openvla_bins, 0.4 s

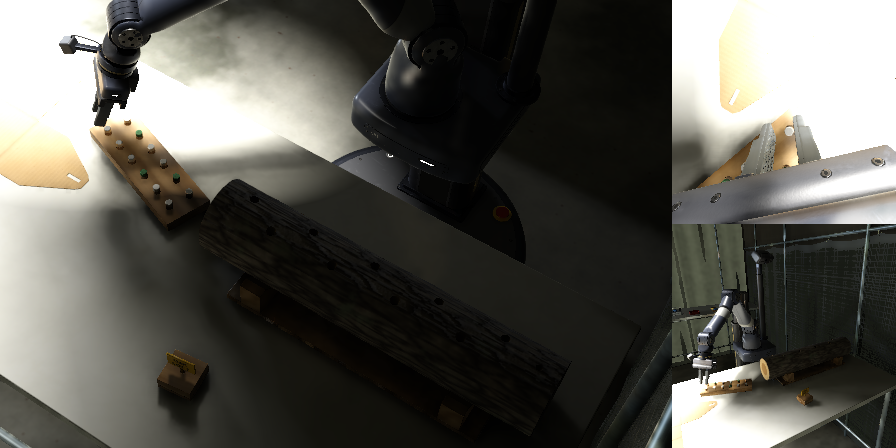R -430 -201 1880, -38 60 71, -23 -80 56, 24. Base. Camera 1519, 5 -57 -82

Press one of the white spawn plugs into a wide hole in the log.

128 130 132 128 128 128 55 128 128 128
